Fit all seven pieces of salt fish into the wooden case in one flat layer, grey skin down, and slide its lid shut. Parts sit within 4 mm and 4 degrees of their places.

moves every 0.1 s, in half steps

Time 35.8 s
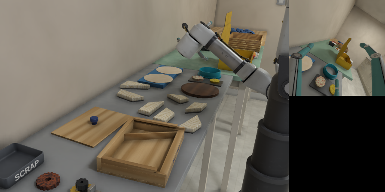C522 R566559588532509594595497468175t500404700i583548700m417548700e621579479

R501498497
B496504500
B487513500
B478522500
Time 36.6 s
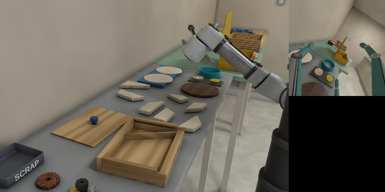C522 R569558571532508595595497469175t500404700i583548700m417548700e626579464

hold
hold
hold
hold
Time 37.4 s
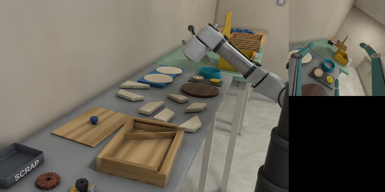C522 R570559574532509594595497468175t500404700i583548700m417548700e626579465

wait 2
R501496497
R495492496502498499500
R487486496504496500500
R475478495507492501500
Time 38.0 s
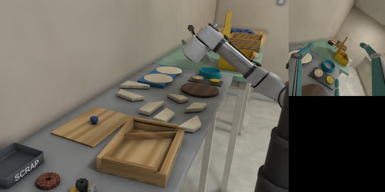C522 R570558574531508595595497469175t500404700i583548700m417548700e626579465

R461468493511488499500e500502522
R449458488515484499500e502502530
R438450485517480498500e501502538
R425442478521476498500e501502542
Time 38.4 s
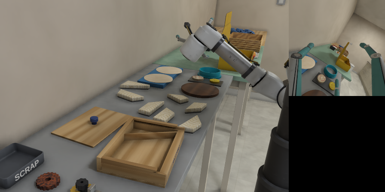C522 R562552574524502597597499477175t500404700i583548700m417548700e626579469

R416432472526472498500e501500546
R406426461529468496500e502500553
R399420448532466497500e503498559
R393418436536462495500e504496565
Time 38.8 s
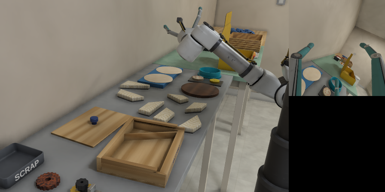C522 R546540569507487599600499493175t500404700i583548700m417548700e625579477

R390418422539458493500e504494570
R388418405544456493500e505492576
R388420387547452491500e506488582
R392422369554450490500e507484593
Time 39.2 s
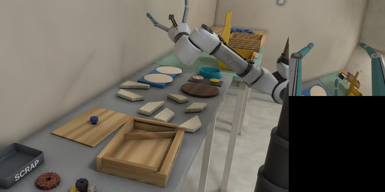C522 R526525554483465592599495516175t500404700i583548700m417548700e626578488

R399422352562448490500e510478603
R410424339574446491500e512470615
R428426330588446491500e513460626
R445434328599448492500
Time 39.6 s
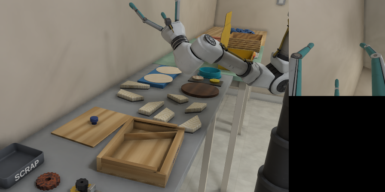C522 R508511528458436564590479538175t500404700i583548700m417548700e626574505

R463448328608450492500
R476472335614454491500e518428635
R487504345617458487500e521422629
R493538360617462482500e522416621
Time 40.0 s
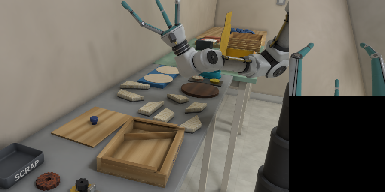C522 R502503497444417505577450539175t500404700i583548700m417548700e629564525

R498574377619468477500e522410617
R502604402620476474500e523404610
R507624431619484477500e523400601
R515628459617490482500e522400590
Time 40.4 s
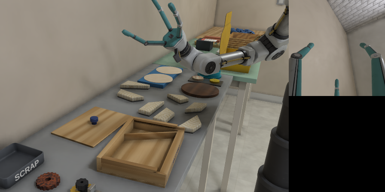C522 R502519476438441448565424508175t500404700i583548700m417548700e632551542

R522612477612494494500e517406577
R527586486608496509500e511416564
R532548479601492531500e499430550
R540512464596484552500e489444539
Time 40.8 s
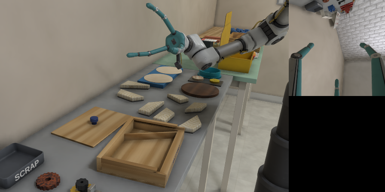C522 R506537471440480422567435465175t500404700i583548700m417548700e635537553

R548484441592474570500e476458528
R559468422588464583500e467472519
R567466412583456592500e457482513
R571476411583448596500e450488508
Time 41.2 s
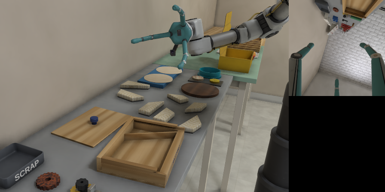C522 R516535460458501409590490458175t500404700i583548700m417548700e630532557

R571492419582444597500e444492504
R564508433582442593500e438492503
R556522451582442584500e433490501
R541530470585446573500e424486501
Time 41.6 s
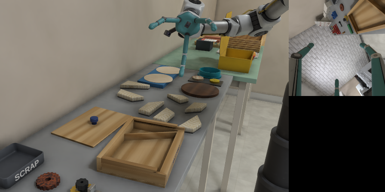C522 R528537448480528406587550496175t500404700i583548700m417548700e620531557

R526536489587450561500e413480497
R510538506591458545500e402472497
R492536524591472532500e394460496
R478532536587488520500e396450495
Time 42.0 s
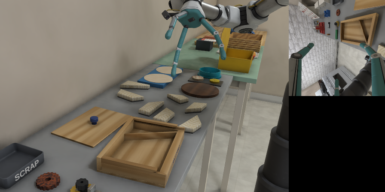C522 R532546449488565425564563544175t500404700i583548700m417548700e604527556

R467526544580504515500
R459522546572516513500
R455518548565522512500e425432498
R450516548557526515500e437432501
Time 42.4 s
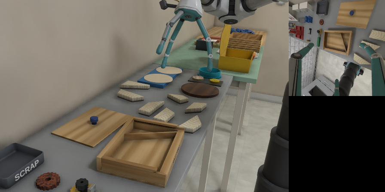C522 R525552459480589459563544564175t500404700i583548700m417548700e589518555

R449514549549528517500e449430502
R449512549544528520500e458432501
R450508548539526523500e467436501
R454502546534524523500e471436501
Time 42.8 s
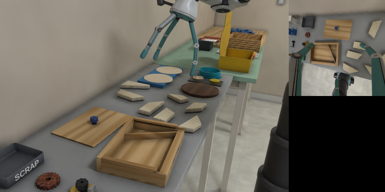C522 R515555470466593487569534564175t500404700i583548700m417548700e580507555

R457498543530520523500e479442502
R460494541527518522500e484448504
R463492537522516520500e487452500
R467490533519514519500e488456499
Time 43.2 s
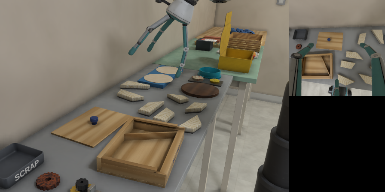C522 R508554478454589505571533562175t500404700i583548700m417548700e576498555

R473488527515512517500e495466503
R478488523513510516500e496470500
R484488517511508512500e500480504
R488492511e502486504
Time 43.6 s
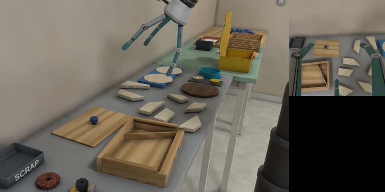C522 R503552483447583515572535560175t500404700i583548700m417548700e574493554

R492494506505504504500e502488504
Re504494503
hold
hold
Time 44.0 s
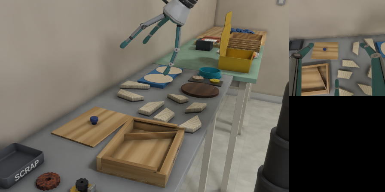C522 R502552485446582517572535559175t500404700i583548700m417548700e574491554

hold
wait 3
R502496495
R503496492
hold
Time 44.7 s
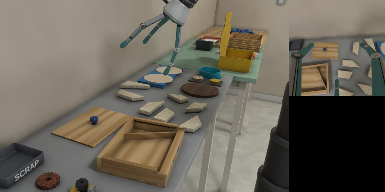C522 R502551484446582517572535559175t500404700i583548700m417548700e573491554

R502496495
hold
hold
R501508515498500496500t500505500i495497500m505497500
R500520536498500492500t500511500i490495500m510495500
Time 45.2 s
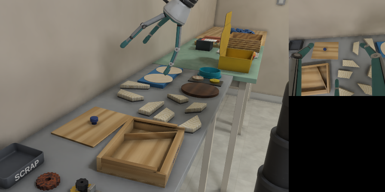C522 R502552484446582517572535559175t500405700i582547700m418547700e574491554

R501542572494500485500t500512500i490494500m510494500
R502560600493502477500t500511500i491495500m509495500
R502574627490502471500t500511500i491494500m509494500
R503582640488502468500t500511500i491494500m509494500
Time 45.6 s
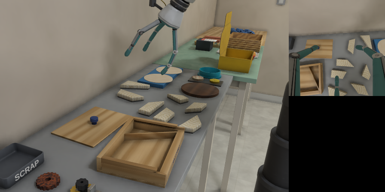C522 R502560499456588515577529558144t500422700i568539700m432539700e585494560

R502586648488502468500t500511500i491495500m509494500
R502588652488504468500t500511500i490495500m510495500
R502590652488504468500t500511500i490495500m510495500
R502590652487504466500t500511500i490494500m510495500
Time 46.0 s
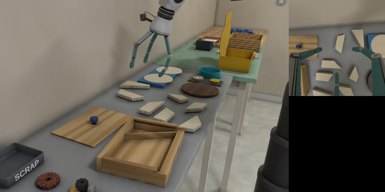C522 R504576523473596509582518555115t500437700i556532700m444532700e597498565

R502590652489504465500t500511500i490494500m510494500
R496588650490504467500t500502500i499499500m501499500
R474580646492502471500t500512499i485492499m515491499
R450570634492502475500t500502500i498499500m502499500
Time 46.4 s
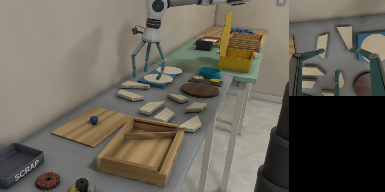C522 R504591547493600502585505552094t500447700i546527700m454527700e595502563

R424554606t500503500i497498500m503498500
R417542574
R435536540
R464534517
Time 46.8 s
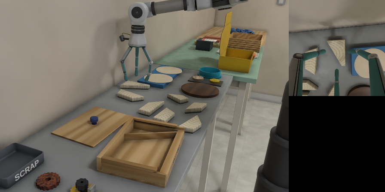C522 R492599562500600499586501552088t500449700i544525700m456525700e580506555

R487528505
R498518501503500501500
R501508497
hold
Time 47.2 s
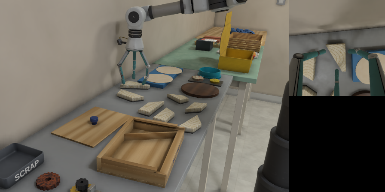C522 R491603563500600500586500552088t500449700i544525700m456525700e577508553

hold
hold
hold
R505510497502502499500
R509522495
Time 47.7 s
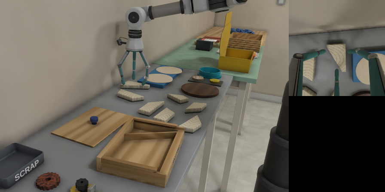C522 R491604563500600500586500552088t500449700i544525700m456525700e577508553

R509530495
R505528497500502500500
R504520498
R503512496
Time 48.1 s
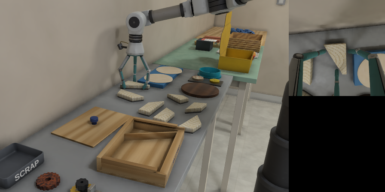C522 R492609563500600500586500551088t500449700i544525700m456525700e577511552

hold
hold
hold
Rt500513500i491495500m511494500
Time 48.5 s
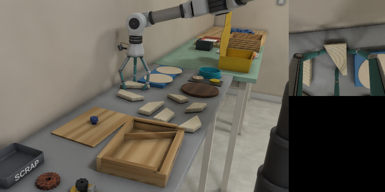C522 R492610563500600500586500551087t500450700i543525700m457525700e577511552

Rt500515500m513493500
hold
Rt500505500i496498500
Rt500505499i494496499m504498499
Rt500506499i492495499m505498499
Rt500507499i491493498m506497499
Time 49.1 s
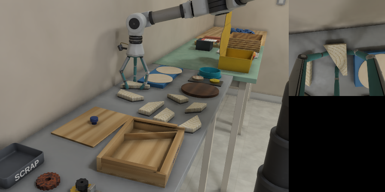C522 R492610563500600500586500551063t500464699i537522700m469518699e577511552

Rt500507499i489491497
Ri488489497
Rt500506499i487488497m504500499
hold
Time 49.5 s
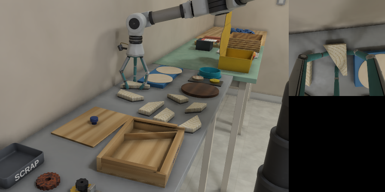C522 R492610563500600500586500551061t500465699i536521699m470516699e577511552

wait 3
R501494497
hold
hold
R501476497
R504456495
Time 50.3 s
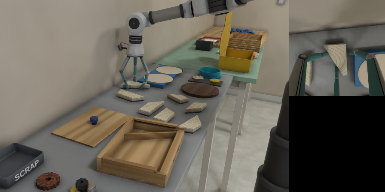C522 R492609563500600500586500551061t500465699i536521699m470517699e577511552

R516424492
R533406481
R564418454e568458548
R587448419e580472546
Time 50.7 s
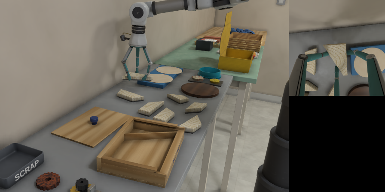C522 R496597561499600501586500550061t500465699i536521699m470517699e584505557

R576478382499498498500e559486531
R548490354499496498500
R519496335499494498500
R502498328499494498500
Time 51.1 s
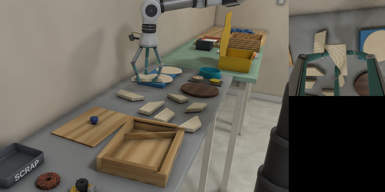C522 R505594540499600501585500552061t500465699i536521699m470517699e590503561

R497498324498494501500
R495496325498494501500
R496496327498494501500
R496496327498494501500
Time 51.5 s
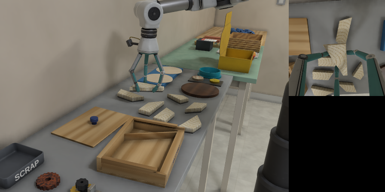C522 R504594512499600500584501555061t500465699i536521699m470517699e580506555

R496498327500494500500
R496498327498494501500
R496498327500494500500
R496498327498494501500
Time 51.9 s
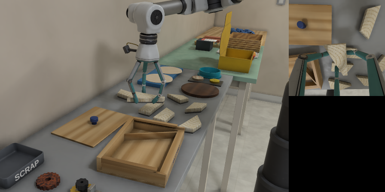C522 R503595484499600500582501558061t500465699i536521699m470517699e567509545

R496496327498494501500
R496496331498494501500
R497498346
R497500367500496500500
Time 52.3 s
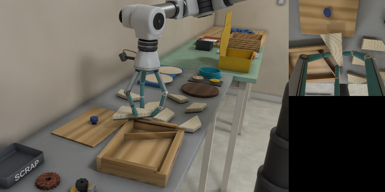C522 R502594457499600499580501560047t500470699i525512697m473517698e554512530

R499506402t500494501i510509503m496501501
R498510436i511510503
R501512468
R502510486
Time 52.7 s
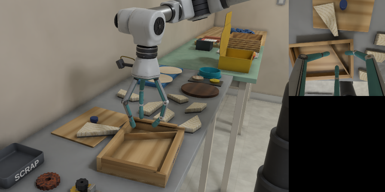C522 R502596444499600500579501561060t500464700i534520700m470518699e548514520

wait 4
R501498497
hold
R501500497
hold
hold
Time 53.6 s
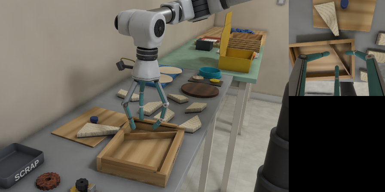C522 R502597444499600499579501561061t500464700i534520700m469518699e548515520

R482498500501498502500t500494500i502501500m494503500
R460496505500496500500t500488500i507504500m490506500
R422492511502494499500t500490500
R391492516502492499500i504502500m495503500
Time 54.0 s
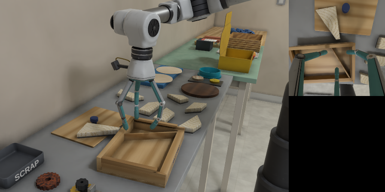C522 R497597445499600499578501562079t500454700i540523700m461523699e547514518

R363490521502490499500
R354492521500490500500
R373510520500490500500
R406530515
